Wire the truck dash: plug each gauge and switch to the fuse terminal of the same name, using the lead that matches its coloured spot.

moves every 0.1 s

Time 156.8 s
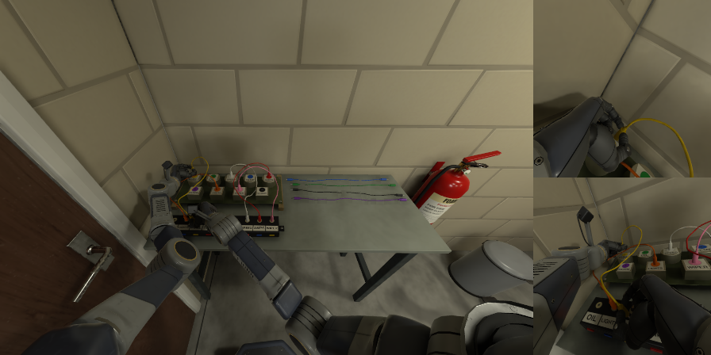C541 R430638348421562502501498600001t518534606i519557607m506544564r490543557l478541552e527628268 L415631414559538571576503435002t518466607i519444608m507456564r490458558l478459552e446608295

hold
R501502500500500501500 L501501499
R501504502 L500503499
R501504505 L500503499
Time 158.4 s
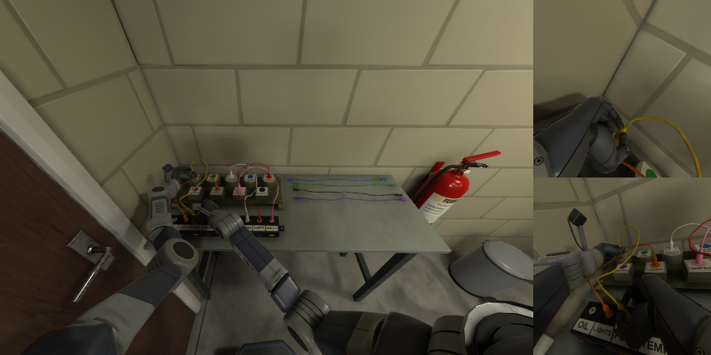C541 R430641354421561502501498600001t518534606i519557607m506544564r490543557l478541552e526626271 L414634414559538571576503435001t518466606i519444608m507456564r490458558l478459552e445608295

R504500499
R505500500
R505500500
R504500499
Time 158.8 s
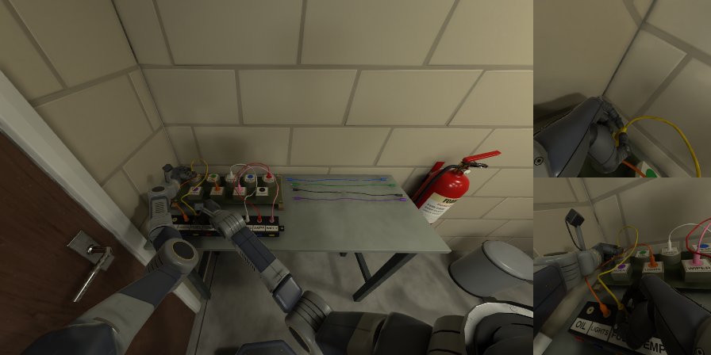C541 R432641354421561502501498600001t518534606i519557607m506544564r490543557l478541552e526627271 L414634414559538571576503435001t518466606i519444608m507456564r490458558l478459552e445608295

R504500499
hold
hold
hold
R501500499500500499500t500507497i501493497m500500501r500500501l500500501 L501500499t500492497i501507496m500500501
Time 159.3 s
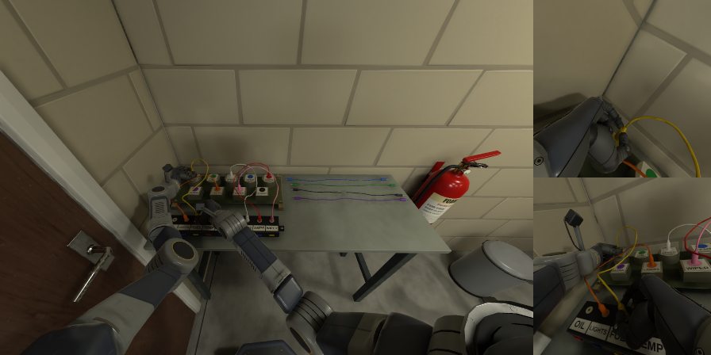C541 R433641354421561502501498600001t518534606i519557607m506544564r490543557l478541552e527627271 L414634414559538571576503435001t518466606i519444608m507456564r490458558l478459553e445608295

R501501499500500497500t501512494i502489494 L501501499t501487494i502512493
R501502499500500497500t501514492i502488492m500500499r500500499l501500500 L501502499t501485493i503513492m500499500r500499499l500500499
R501503499500500497500t502515492i503487492l501500499 L501502499m500499499
R501503499500500496500t501515492 L501503499m500499498
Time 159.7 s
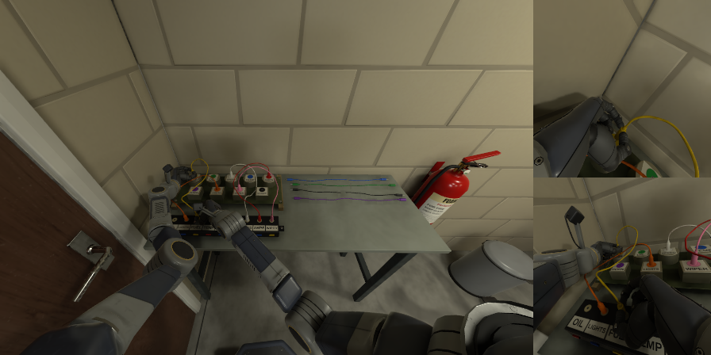C541 R433642354423564502501498600001t519534606i522556607m506544564r490542557l478542552e526627272 L414634414559538571576503435001t518465606i518444608m507455564r490457557l478459552e444608295

R501502500500500496500m500501499l500500499 Li503514491r499500499
R501504499499500496500r500501499 L501504499
R501504498499500497500 L501503498
R501504498500500498500 L501502498
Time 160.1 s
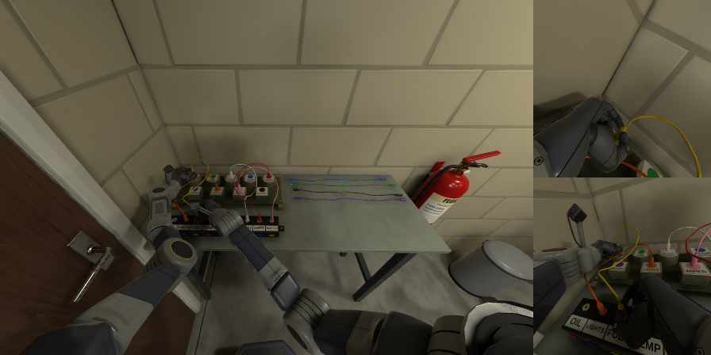C541 R433642355427568502501498600001t519534607i519557607m506545563r490543556l478542551e525626272 L414635414559538571576503435001t518465606i519444608m507455563r490457556l478459552e444608295

hold
hold
hold
hold
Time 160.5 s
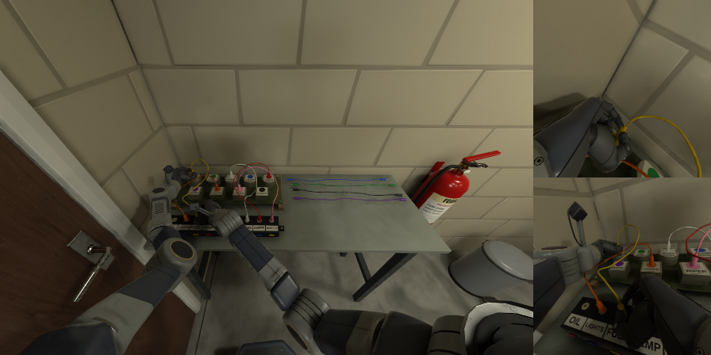C541 R433643354427568502501497600001t519534607i519557607m506545563r490543556l478542551e525626272 L414636414559538571576503435001t518465606i519444608m507455563r489458556l478459552e444608295

R501500499t500508496i501493497 L501500499t500493497i501507496
R501499500t501500500i500499500 L501498499t501500500i500501500
R501496500500500502500t500498500i500501500 L502495499496500503500t500502500i500499500
R501492499500500503500t500497500i500503499 L503492499492500506500t500503500i500497500
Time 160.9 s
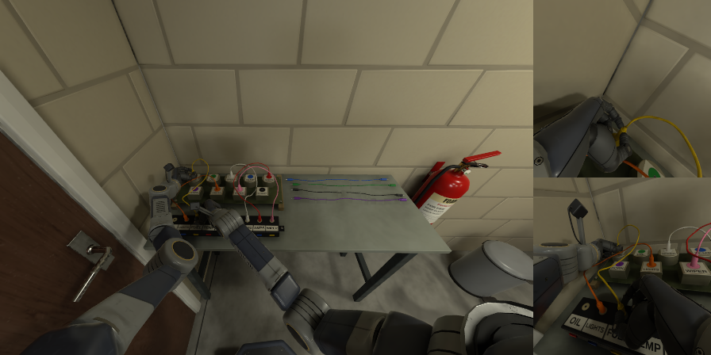C541 R433642354426568502501498600003t519533607i518557608m506545563r490543556l478542551e526626272 L414635414558543569576502435003t519467607i519443609m507455563r489458556l478459552e445608295

R501489499499500504500t500497500i500504500 L503489499490500507500t500504501i500496500
R501489499499500504500 L502489499490500508500t500503501
R501491499499500503500t499500500i499503501m500499504r500498503l500499501 L501490499490500508500t500501500i500496500m500501503r500501502l500500502
R501492499499500503500m500500506r500499503l501498505 L501491500490500507500t499499499i499498499m500501506r501503503
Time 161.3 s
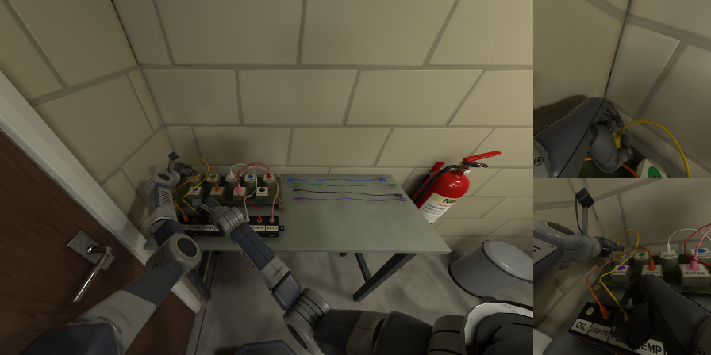C541 R433638354423564501501500600007t519531607i518561608m506545565r490542557l478541552e526626272 L414632414552559561576501435008t518470607i519438608m507455564r490458557l478459552e446606296

R501494499m500500506r500498507l500499504 L501494499494500504500r500502506l501502505
Rm500500506r500500504l500499503 Lm500500506r500501504l500501503
Rm500499504l500500502 Lm500500505r500500503l500500503
Rm500499504r500500502 Lm500500502r500500502l500500502
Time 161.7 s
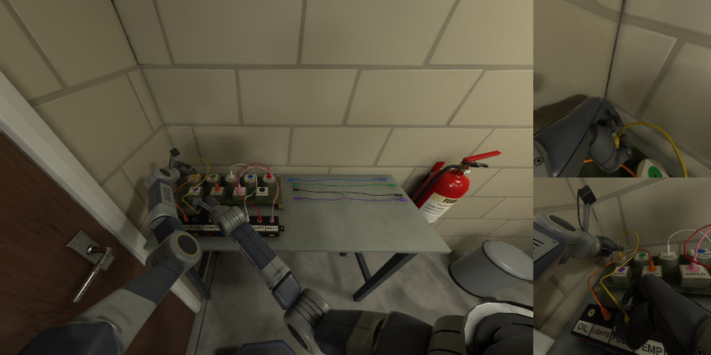C541 R433637354422563501501500600006t518531607i518562608m506544572r490542562l478540556e526626272 L414631414551563559576500435007t518469607i518438608m507456572r490460562l478460556e447604297

Rm500500502l501500502 Lm500500502r500500502
Rm500500502r500500502 Lm500500502r500500502
Rt500505500i501496500r500499503l501499503 Lt500496500i501504500r500500503l501501502
R500500499i501495500 L501500500t500495500i501505500
R499501499i501495500
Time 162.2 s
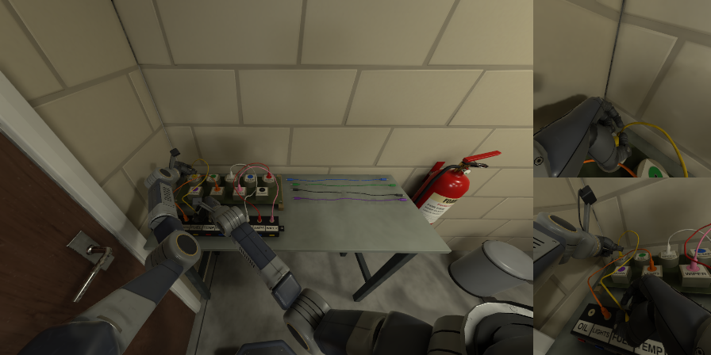C541 R433637354422563501501500600001t518535607i519558608m506544574r490540566l479539560e526626272 L414631414551563559576500435001t518465607i519441608m507456574r490460566l479461559e446604298

Ri500495500 L501500499i500505500
Rt499501500i500495500 Lt500499500i500505500
R501500500t499501500i500495500 L501500499t500499500i500505500
Rt500502499i501495499 L501500499t500498500i501505500
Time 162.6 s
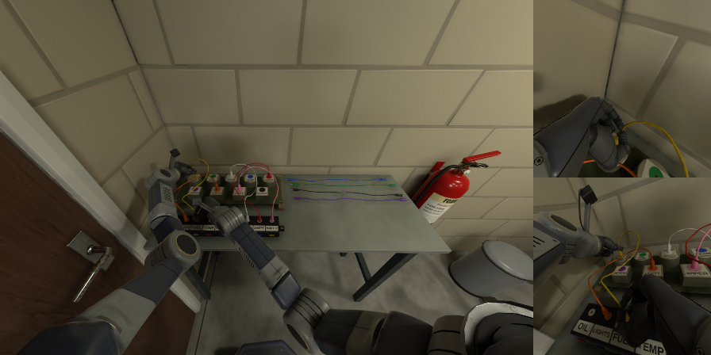C541 R432638354422563501501500600000t518536607i519553608m507544574r490540566l479539560e525626272 L414632414551563559576500435000t518464607i519447608m507456574r490460566l479461559e446604298

R502502499t500503500i500499500 L501502499t500497500i501505499
R502505498t500502499 L501504498t500496500i501505499
R501508498t500502498i501497498r500500499l500501499 L501507498499500500500t500498499i500502499
R501511499t500505497i501493496m500500497r500500497l500500498 L501511498t500495497i501505497m500500499r500499498l500500499
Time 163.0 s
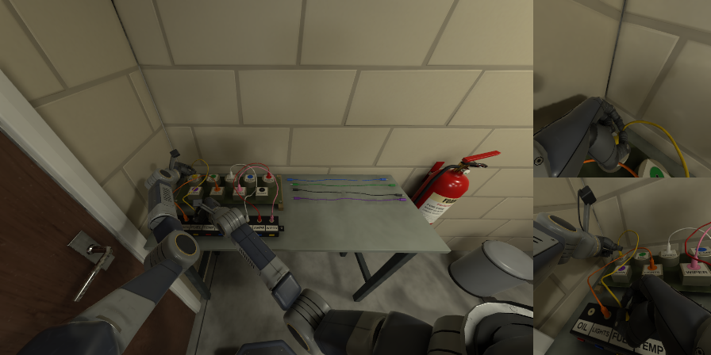C541 R432639355422562501501499600000t519537606i519553608m507544574r490540566l479539559e525626273 L413632415550562560576501435000t518463607i519448608m507456574r490460566l479461559e445604298

R501514499t500507496i502491495l501500497 L501514499t500492495i501508495m500500497r500500497l501500497
R501516499m500500497r500500497l501500497 L502517499t500491496i501509495
R501518499m500500497r500500497 L502518499m500500497r500500497
R501519500m500500497r500500497l501500497 L502520498m500500497r500500497l501500497
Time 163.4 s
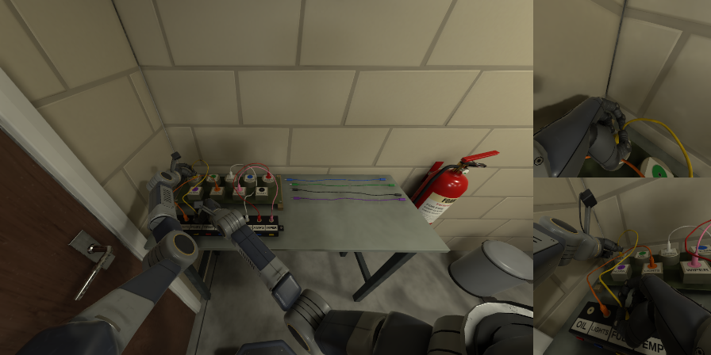C541 R432641355422562502501499600000t520538605i523552607m507544570r490540562l479539556e525626273 L413635415550562560576501435000t520462605i523449607m507456570r490460563l479461557e444604299

Rm500500497r500500497 Lm500500497
Lm500500497r500500497
Rm500500497r500501497l500500498 Li497507497m500500497r500500497l500500498
Lm500500497
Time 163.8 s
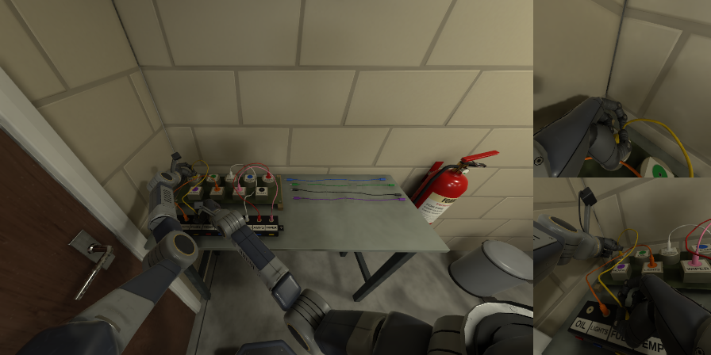C541 R431641356421562502501498600000t520538605i523552607m507544567r490540559l479539553e525626274 L413635415550562560576501435000t521462605i524450607m507456567r490460559l479461553e444604299

Lm500500497r500499498l500499498
Rm500500497r499501498l500501499
R502513499 L501513500i496505497m500500498r500499499l500499499
R501507499499500499500t499503499i497497498m500500501r500500501l500500501 L501507499499500500500t498496498i496502498m500500501r500500501l500500501
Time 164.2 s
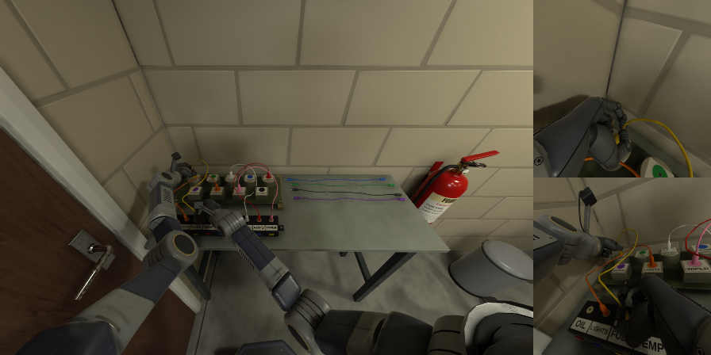C541 R432641356422562502501498600000t520538605i523552607m507544564r490541557l479540552e525626273 L413634415550562560576501436000t520462605i522449607m507456564r490459558l479460552e444604299

R501501499500500500500t498496501i496506500m500500506l500499503 L501501498500500500500t497503500i496493500m500500506r500501504l500500504e507502499
R503499499t498492502i496512501m500500509r500499506l500499507 L500500497t498509501i498488500m500502508l500501504
R505498499t498491502i497513501m500499507 L498498495t498510502i498487501m500501508r500500507
R507492498m500500505 L496492492t499508502i498490501m499500505r499499504l500500502
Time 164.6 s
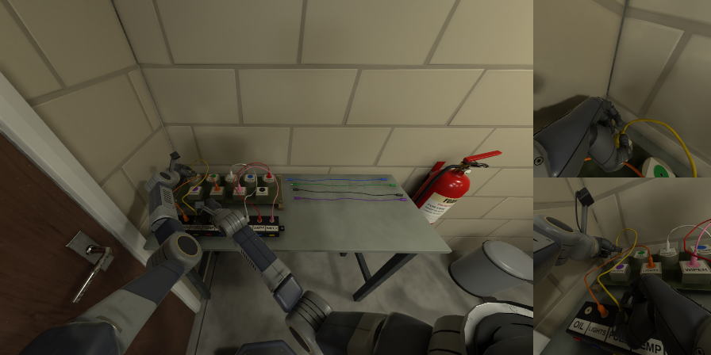C542 R434640354422562502501499600008t518530607i518564608m507543573r490540563l478539558e527627271 L413634413550562560576501435008t518470606i519436608m507457572r491460564l479461556e447605297

R510488497i498503500r500500502 L495487490t500503500i499497500r499499503l500500502
R513484497i499500500r500500502 L494482489r500500501
R514480498t500500499r500500502 L494480490t500499500r500500501l500500502
R510473500r500500502 L497480493t500499500
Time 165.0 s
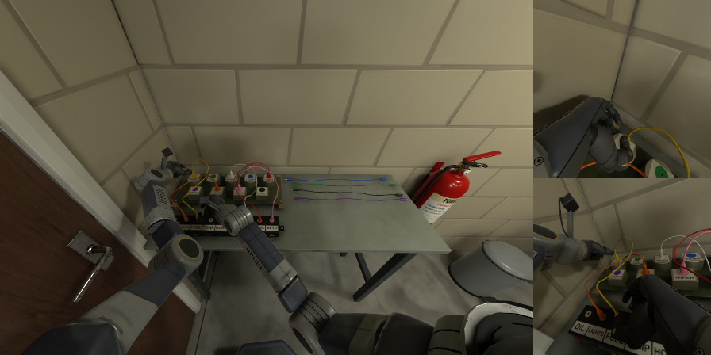C541 R439632354422562502501498600010t517529606i517565608m507544574r490540565l478539559e529628271 L410626409550562560577501436011t518471606i518435608m506457574r490460566l478461558e448606296

R507467501501499499500t500501500 L500479497
R516462506503496495500 L502474497500501502500l501500501
R531461512506493490500 L504470494498502504500
R545464518508491485500 L510470487495504507500
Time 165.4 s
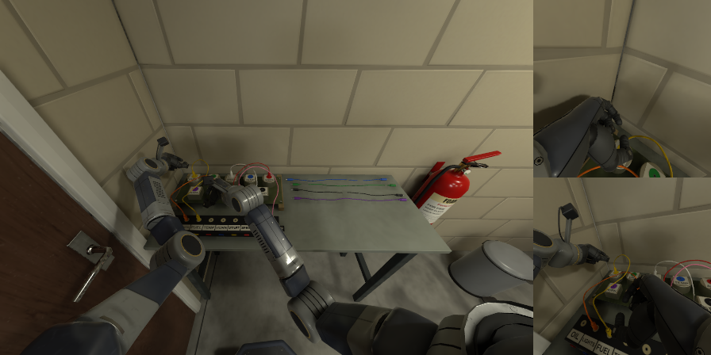C541 R449616358429570501493492599010t518529607i517565608m507544574r490540566l478539559e528625276 L411615407548566558575503434010t518471606i518435608m506457574r490460566l479461559e449604298

R552469521510490483500 L515472479493506511500
R555472522510489482500 L517475475491507514500
R556475522510488481500 L518479473490508515500
R556481523511488481500 L519484472490509515500
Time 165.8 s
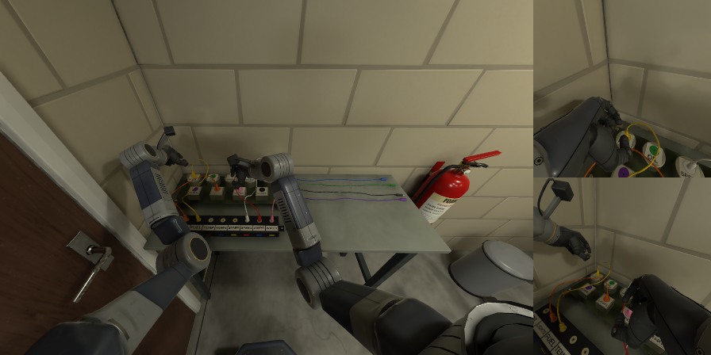C541 R474605368451587503473481594009t517529607i517565608m507544574r490540566l478539559e533619289 L418605395538582543566508426010t518471606i518435608m506457574r490460566l479461559e452605297

R557489523511488480500 L519489471490509516500
R558493523511488480500 L519492472489509516500
R559494523511488480500 L519494472489509516500
R559495522511487480500 L519495472490509515500
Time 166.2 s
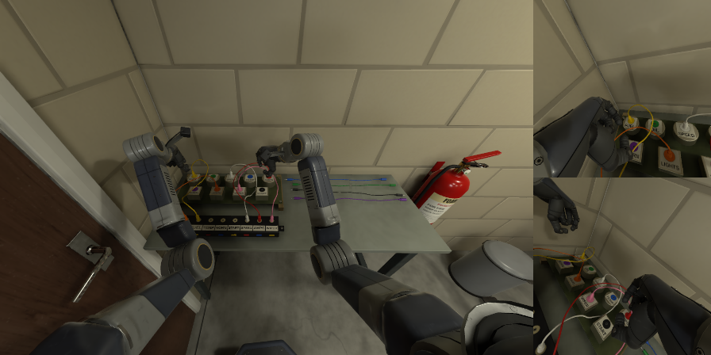C541 R500603379478597512450478584009t517529607i517565608m507544574r490540566l478539559e543613298 L425603383521594525554510416010t518471606i518435608m506457574r490460566l479461559e455607295

R558495522511487480500 L519495473490509515500
R558496523511488480500 L518495474490508515500
R558496522511488480500 L516496476491508513500
R556496521511489481500 L514497478492507512500e507501498
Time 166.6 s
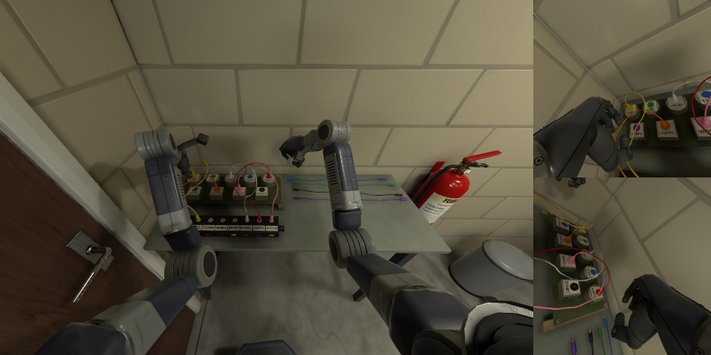C541 R527601390504596526430484569009t517529607i517565608m507544574r490540566l478539559e554607304 L432601371503599511541509409010t518471606i518435608m506457574r490460566l479461559e457609293

R552497520511489482500 L513497480492506511500
R546497517509490484500 L512497482493505509500
R539497514508492486500 L510497485494504508500
R530498511506494489500 L507498487495504506500
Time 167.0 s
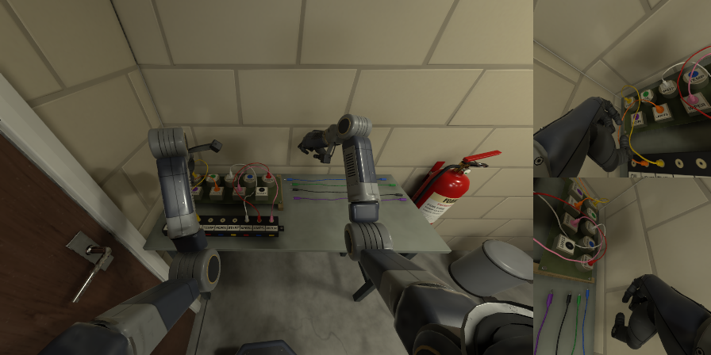C541 R547600399521589540418493557009t517529607i517565608m507544574r490540566l478539559e563603306 L436600364489599501534505406010t518471606i518435608m506457574r490460566l479461559e459610292

R523498508505495492500 L506498490497503505500
R512499503503497495500 L503499494498501503500
R503499500
R499499499
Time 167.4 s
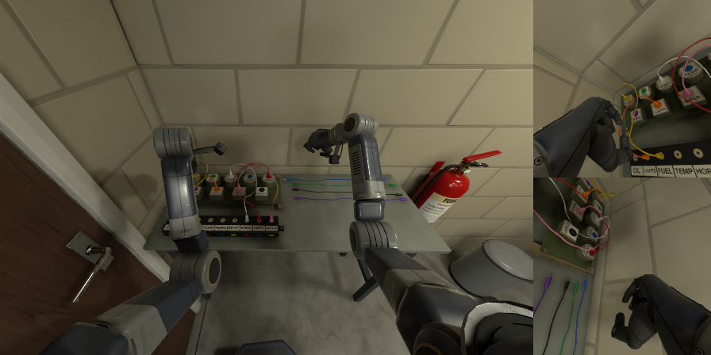C541 R552599401525586544416497554009t517529607i517565608m507544574r490540566l478539559e566601307 L437599362485599499532503405010t518471606i518435608m506457574r490460566l479461559e460610292

hold
hold
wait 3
R498499499
L498500499
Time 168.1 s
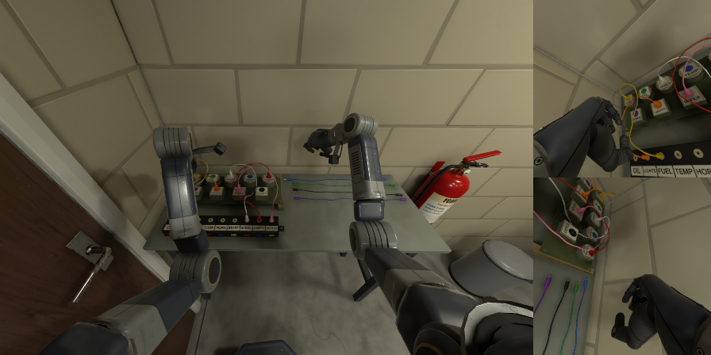C541 R552600401525586544416497554009t517529607i517565608m507544574r490540566l478539559e566601307 L437599362486599499532503405010t518471606i518435608m506457574r490460566l479461559e460610292

R498499498
R499499498
hold
hold
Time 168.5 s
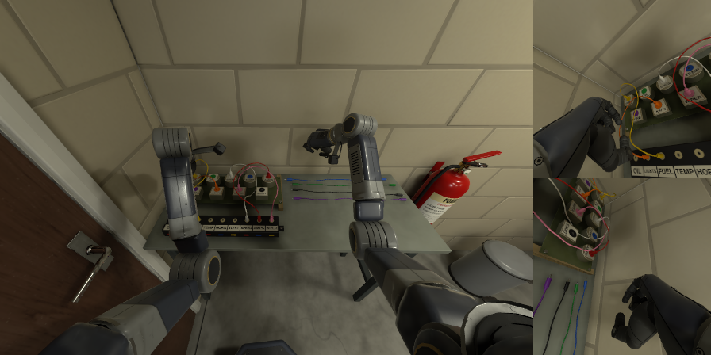C541 R551600401525586544416497554009t517529607i517565608m507544574r490540566l478539559e566602307 L437600362486599499532503405010t518471606i518435608m506457574r490460566l479461559e459610292

B501497497
B505488488
B509474475
B513462462
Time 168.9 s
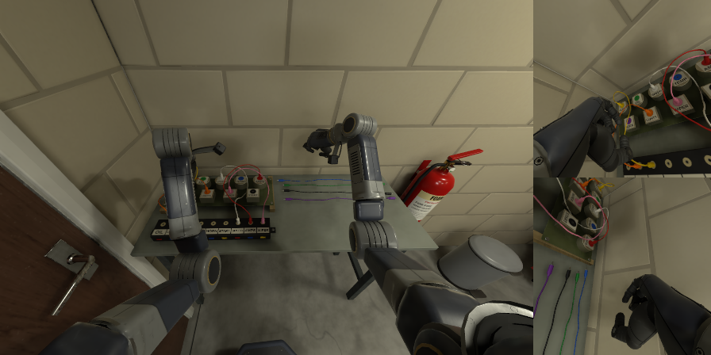C541 R552599401526586544416497554009t517529607i517565608m507544574r490540566l478539559e566601308 L438600362487599499532503405010t518471606i518435608m506457574r490460566l479461559e459610291

B516452453
B518446447
B518444445
B517446446
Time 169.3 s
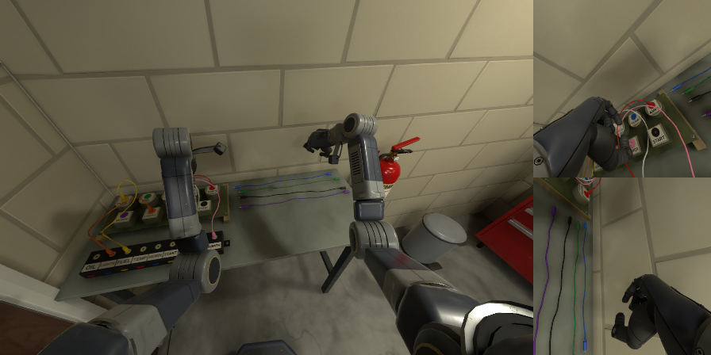C542 R551600400524587544416497554009t517529607i517565608m507544574r490540566l478539559e561601306 L437600362485599498532503405010t518471606i518435608m506457574r490460566l479461559e454610288

B516451451
B514459459
B510470470
L496500498 B506483483
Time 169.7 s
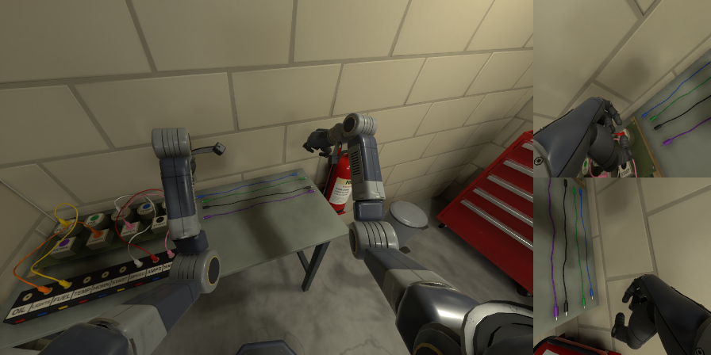C542 R550600400524587544416496554009t517529607i517565608m507544574r490540566l478539559e562602306 L436599361485599498532503405010t518471606i518435608m506457574r490460566l479461559e456610290

hold
hold
hold
hold
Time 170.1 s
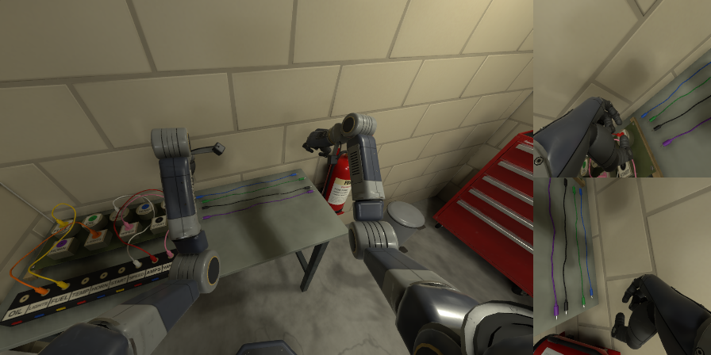C541 R551599401525586544416497554009t517529607i517565608m507544574r490540566l478539559e567602307 L437600362486599499532503405010t518471606i518435608m506457574r490460566l479461559e461610292

hold
hold
hold
hold
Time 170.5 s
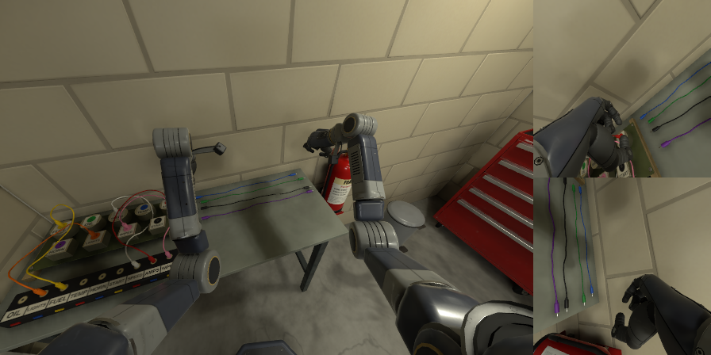C542 R551600401524587544416497554009t517529607i517565608m507544574r490540566l478539559e566601306 L437600362485599499532503405010t518471606i518435608m506457574r490460566l479461559e459610291

hold
hold
R501509499 L500509498
R502520499 L500520498
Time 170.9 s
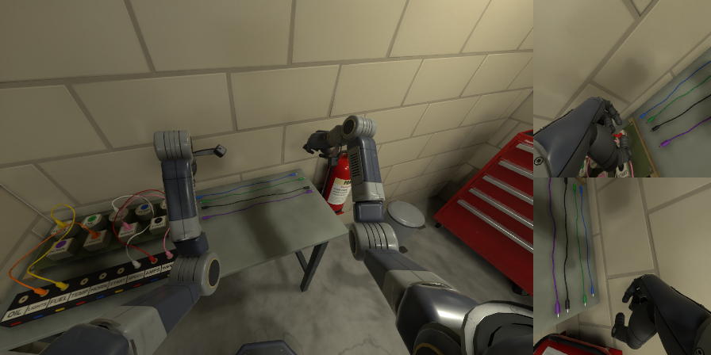C541 R552603401525587544416497554009t517529607i517565608m507544574r490540566l478539559e566602306 L437602362485599499532503405010t518471606i518435608m506457574r490460566l479461559e459611291

R502531498 L500532497
R502538498 L499541496
R503548498 L499550495
R504554498 L499555494
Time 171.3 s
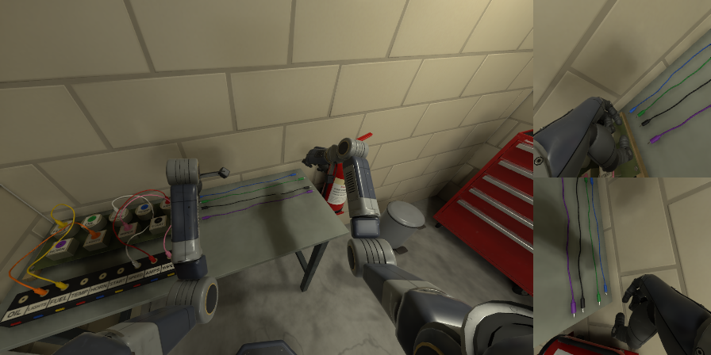C541 R553622400525587544416497554009t517529607i517565608m507544574r490540566l478539559e565611300 L437622360485599499532503405010t518471606i518435608m506457574r490460566l479461559e458621280

R504553498500501500500 L499554494500501500500
R504547498 L500549495
R503540498 L500541496
R502533498 L499534496
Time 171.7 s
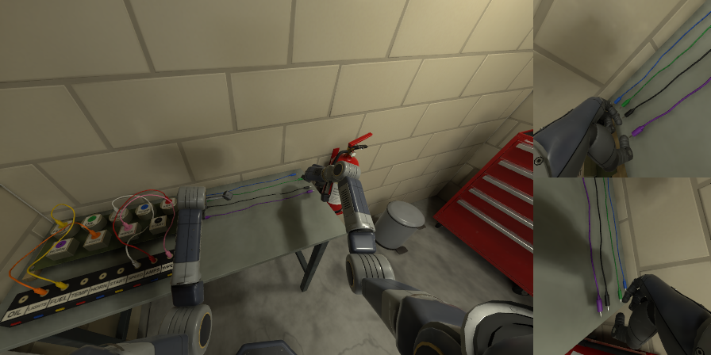C541 R555642400525587543416497555009t517529607i517565608m507544574r490540566l478539559e564618293 L437643359485599498531503405010t518471606i518435608m506457574r490460566l479461559e456629267

R501524499 L499526497
R501517499 L500519498
R500509499 L500509499
L500502499
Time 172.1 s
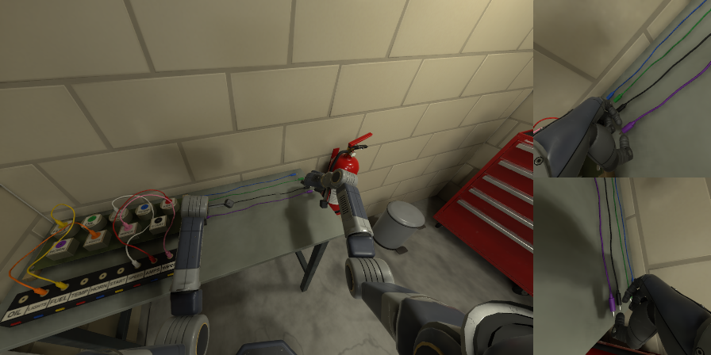C541 R555649400525587543416497555009t517529607i517565608m507544574r490540566l478539559e564619291 L437650358485599499531503405010t518471606i518435608m506457574r490460566l479461559e455631263

hold
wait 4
R500498499
hold
hold
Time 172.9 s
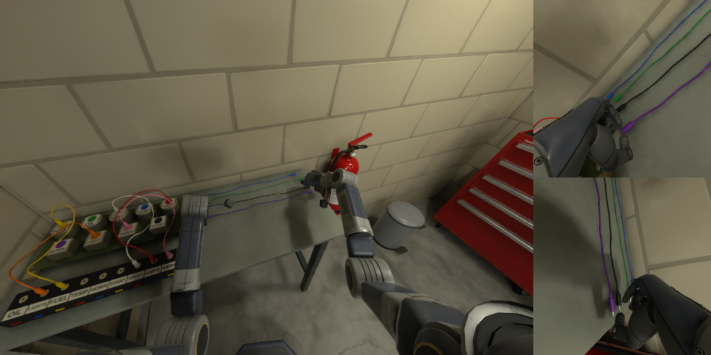C541 R555648400525587543416497555009t517529607i517565608m507544574r490540566l478539559e564619291 L437650358485599499531503405010t518471606i518435608m506457574r490460566l479461559e455631263

hold
R496503500500501500500 L501502503
R491506501 L501505507
R491508501500501500500 L501508508501499500500
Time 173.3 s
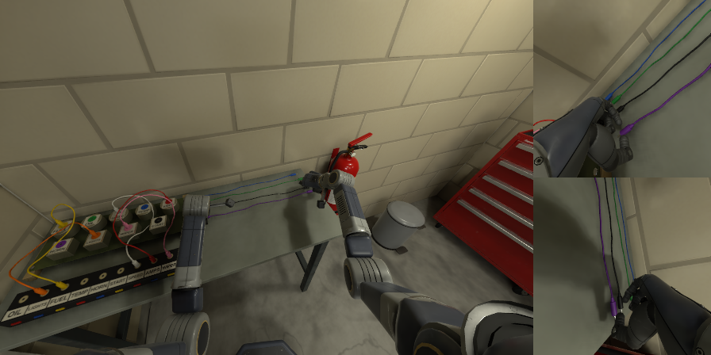C541 R553650401525587543417497555009t517529607i517565608m507544574r490540566l478539559e563619291 L437651361485599499531503405010t518471606i518435608m506457574r490460566l479461559e455631264

R493509501 L501509506
R496510500 L501509502
R499508499 L500508500
R500506498 L499507499
